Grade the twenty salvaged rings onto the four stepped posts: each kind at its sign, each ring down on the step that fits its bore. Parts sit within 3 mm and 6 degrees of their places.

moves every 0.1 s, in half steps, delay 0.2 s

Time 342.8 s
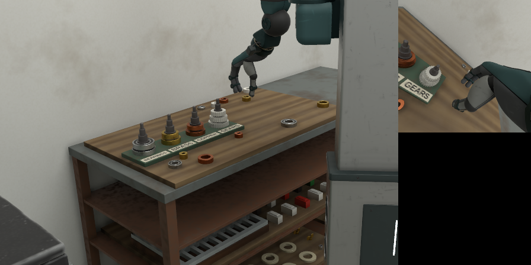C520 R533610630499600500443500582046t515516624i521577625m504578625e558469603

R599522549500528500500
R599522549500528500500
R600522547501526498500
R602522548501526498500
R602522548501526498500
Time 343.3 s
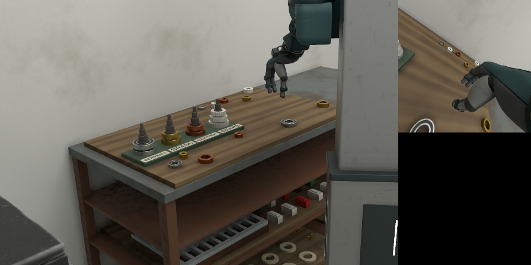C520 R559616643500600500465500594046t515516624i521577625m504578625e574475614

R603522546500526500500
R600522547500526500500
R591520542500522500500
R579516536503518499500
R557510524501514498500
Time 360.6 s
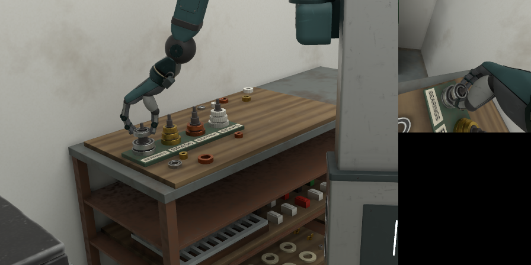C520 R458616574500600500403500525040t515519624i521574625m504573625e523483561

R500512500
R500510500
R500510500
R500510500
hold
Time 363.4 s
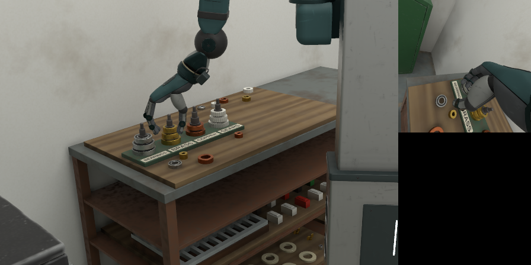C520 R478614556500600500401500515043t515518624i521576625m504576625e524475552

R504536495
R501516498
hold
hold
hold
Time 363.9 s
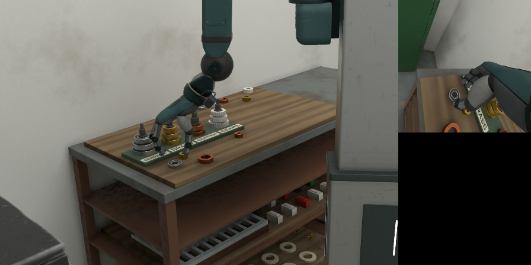C520 R479623554500600500401500514043t515518624i521576625m504576625e521483552

R501516498
R501530498
R500532500
R500526500
R500518500
R500510500
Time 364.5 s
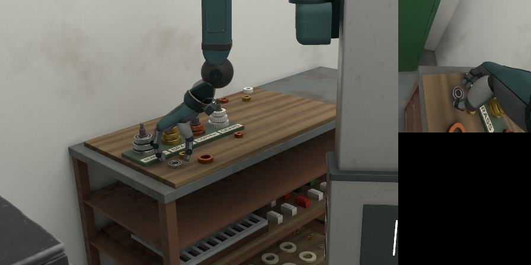C520 R479629554500600500401500514043t515518624i521576625m504576625e519489552

R500504500
hold
Rt500505500i500494500m500494500
Ri500490500m500490500
Ri500495500m500495500
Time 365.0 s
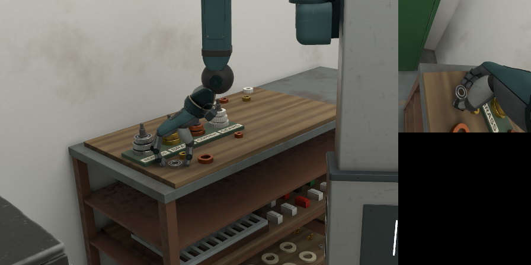C520 R479631554500600500401500514042t515518624i521575625m504575625e519491552

Rt500504500i500495500m500495500
Rt500504500i500497500
hold
Rt500502499i500497499m500500499
Rt500506499i500495499m500498499
R502500501t501510498i500493498m500497499
R500490500
R497476503t501510498i499492498m500496499
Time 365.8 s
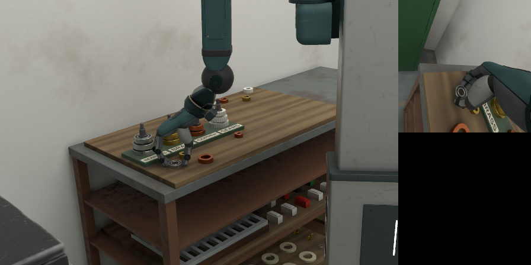C520 R479631554500600500401500514029t515524624i521568625m504567625e519491552

R490456509500502500500
R481438519500504500500
R469426529500506500500
R459420539500506500500
R452422547500508500500
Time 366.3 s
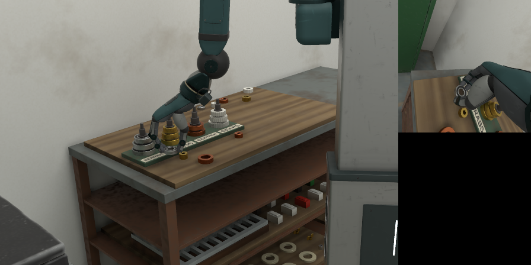C520 R475618558500600500401500517028t515524624i521567625m504566625e522479554

R449426550500508500500
R450438548500508500500
R453452545500506500500
R464480536500504500500
R477508524500502500500
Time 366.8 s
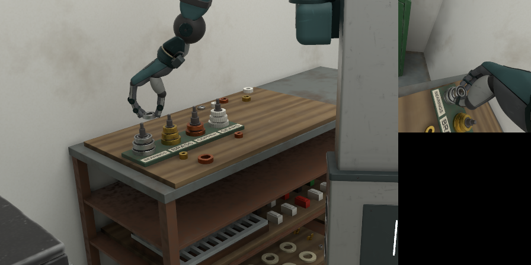C520 R461600570500600500403500524028t515524624i521567625m504566625e528468558

R487536513
R496552505
R501546503
R502530501
R502514501
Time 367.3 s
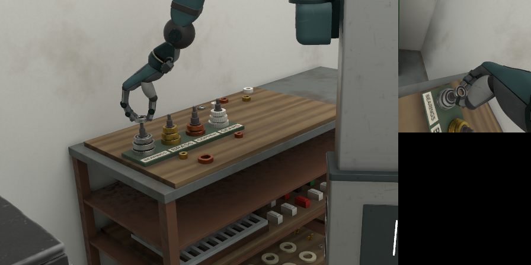C520 R458609573500600500403500525028t515524624i521567625m504566625e525477560

hold
R500500500
R500500500500500500500t500511498m501497499
hold
R500502500
R500504500
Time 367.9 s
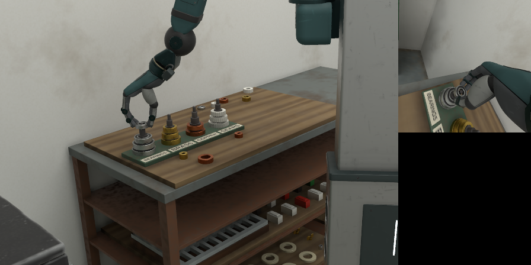C520 R458611574500600500403500525028t515524624i521567625m504566625e524479560

R500506500
R501508498
R501510498
R500510500
R500510500
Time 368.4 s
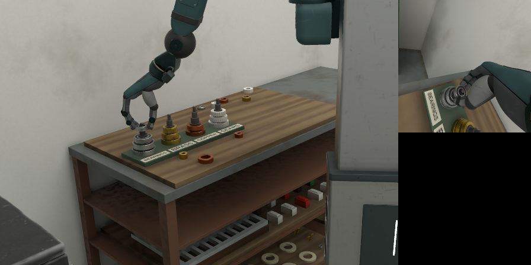C520 R458613573500600500403500525028t515524624i521567625m504566625e523480560

R502510501
R500510500
R500510500
hold
R502502501
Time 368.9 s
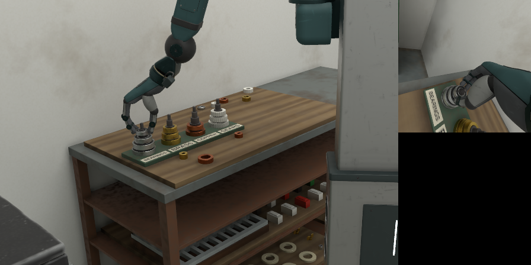C520 R458616573500600500403500525028t515524624i521567625m504566625e523483561

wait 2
Rt500508498i500495499m500498499
Rt500503500i500498500m500499500
Rt500499500i500501500m500501500
Rt500497500i500503500m500503500
Rt500497500i500503500m500504500
hold
Rt500499500i500502500m500503500
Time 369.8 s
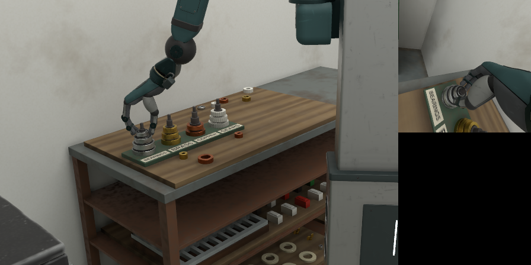C520 R458616573500600500403500525033t515521624i521570625m504569625e523483561

hold
R500498500t500497500i500505500m500505500
R500490500
R500476500t500495500i500505500m500505500
R503458499i500503500m500504500
R505444498
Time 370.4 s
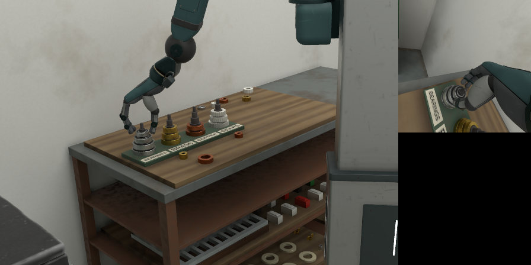C520 R458614573500600500403500525043t515518625i521576626m504576625e523481561

R519452494i500501500m500501500
R536470489
R560494480
R579514474500498500500
R589530469
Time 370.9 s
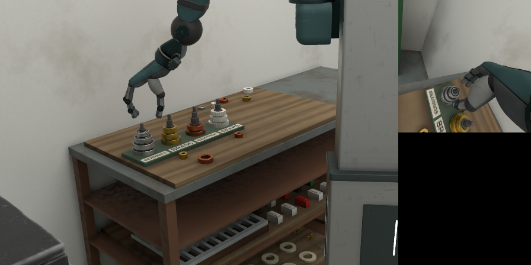C520 R466604571500600500403500525048t515515624i521578626m504579625e527470559

R591536468
R591540470
R586544471501498498500
R572548474
R555550481
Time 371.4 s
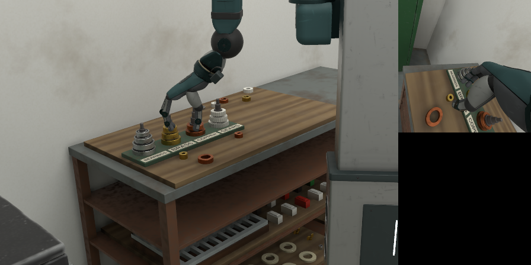C520 R490614563500600500403500523048t515515624i521578626m504578625e526473559

R531542490500500500500
R515530494
R505514498
hold
R500500500
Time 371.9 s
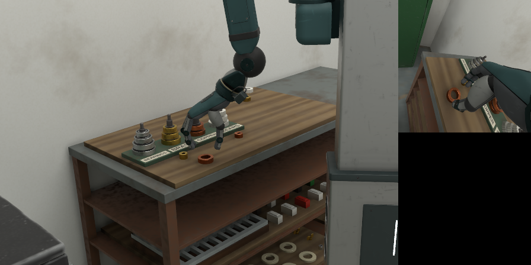C520 R498623560500600500403500523048t515515624i521578626m504578625e522483559

hold
R500502500
R500514500
R499526497
R499530497
R501526498
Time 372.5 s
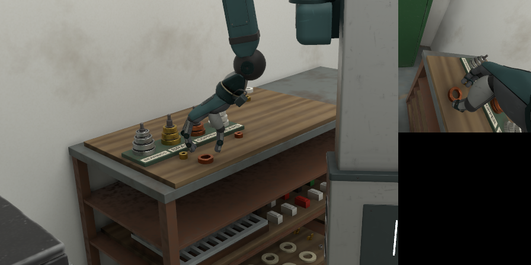C520 R498626560500600500403500523048t515515624i521578626m504578625e521486559

R502518501
R502510501
R500504500
hold
Rt500506500i500495500m500495500
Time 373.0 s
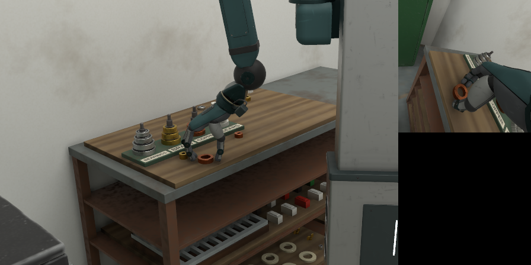C520 R498631560500600500403500523048t515515624i521578626m504578625e520490559

hold
Ri500495500m500495500
Rt500505500i500494500m500495500
Rt500504500m500495500
Rt500501500i500498500m500499500
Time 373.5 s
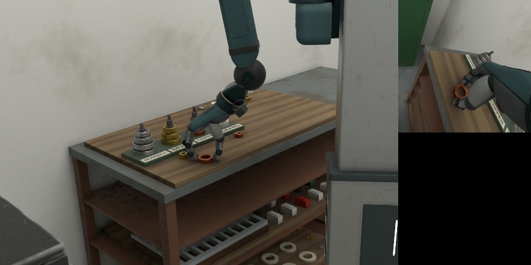C520 R498631560500600500403500523037t515521625i521572626m504572625e520490559

Rt501506499i500496499
Rt501511497i499493498m500499499
R500498500t501513497i499492498m500497499
R499490502t501514497i499490498m500495499
R500476506i500489498
R498458518500504500500
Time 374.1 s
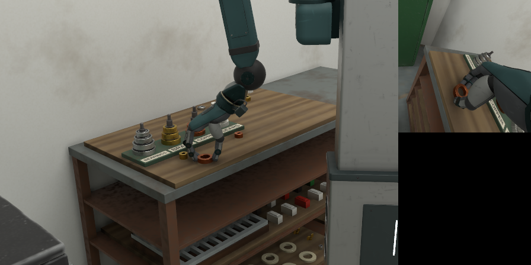C520 R498630560500600500403500523033t515523624i521571626m504571625e520489559

R496444537500508500500
R492440559500514500500
R490442577500518500500
R486446588500520500500
R487450593500520500500
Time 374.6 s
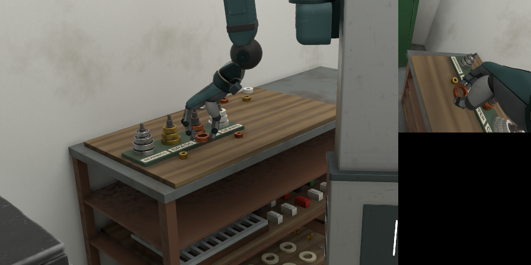C520 R496616572500600500405500532032t515523624i522571626m504570625e527475566

R488452595500520500500
R489454593500518500500
R491462586500516500500
R492472573500512500500
R495494551500508500500
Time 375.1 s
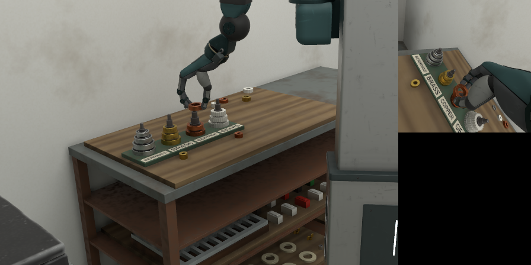C520 R492604596500600500413500548032t515523624i522570626m504570625e537465576

R498516531500504500500
R501540515500502500500
R502554505
R501546503
R502532501
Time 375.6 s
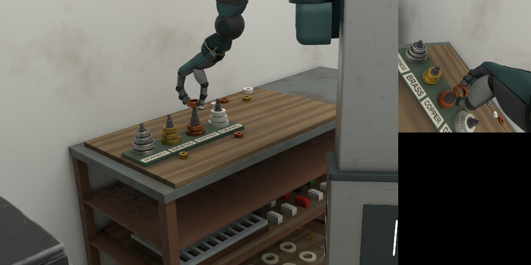C520 R491610604500600500415500552032t515523624i522570626m504570625e536472581

R503516499
hold
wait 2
R501500498
R501504498
R501508498
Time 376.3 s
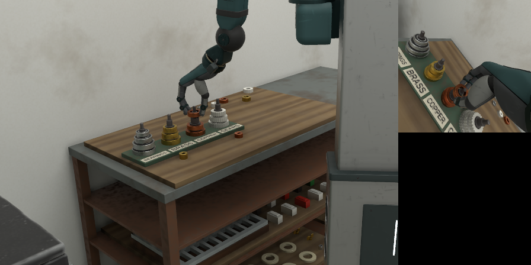C520 R491615604500600500415500552032t515523624i522570626m504570625e534476582

R500508500
R500510500
R502510501
R502510501
R500510500
